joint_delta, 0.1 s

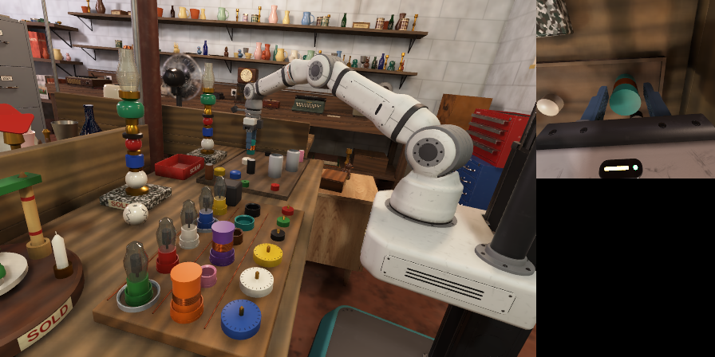R joints 26 62 48 0 70 -37, 718 -316 52, 0 0 -100, 19 -98 0, 52. Torso joints 384. Camera 167 747 340, 37 -86 -35, -90 -42 9

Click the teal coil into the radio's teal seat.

R500502506500492500500
